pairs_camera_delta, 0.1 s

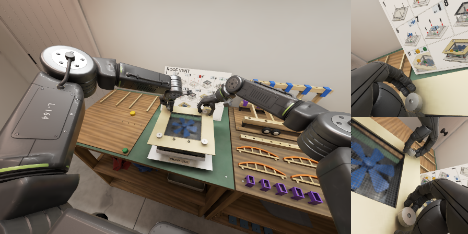R 156 -23 615, -1 73 68, -86 -35 37, 36, tips 13 15 104, 20 64 105, 5 62 104, -8 35 49, -18 34 45. L -32 -49 640, 0 74 67, 38 62 -68, 34, tips 13 -16 105, 20 -62 105, 5 -63 105, -9 -34 55, -18 -32 50. Base. Camera 543, 0 -74 -68

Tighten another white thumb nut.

R: position x=+1 y=+12 z=+12 rotation rx=-0.2 ry=+0.0 rz=-0.1 grip=-15 thumb thumb_x=+0 thumb_y=+7 thumb_z=+0 index index_x=+0 index_y=-4 index_z=+0 middle middle_x=+0 middle_y=-1 middle_z=+0 ring ring_x=+0 ring_y=+0 ring_z=+2 little little_x=+0 little_y=-1 little_z=+2 | L: position x=+1 y=+0 z=+3 rotation rx=-0.1 ry=-0.1 rz=+0.0 grip=-1 thumb thumb_x=-1 thumb_y=+0 thumb_z=+0 index index_x=+0 index_y=+0 index_z=-1 middle middle_x=+0 middle_y=+0 middle_z=+0 ring ring_x=+0 ring_y=+0 ring_z=+0 little little_x=+0 little_y=+0 little_z=+0 | base forward=+0 left=+0 turn_left=+0.0
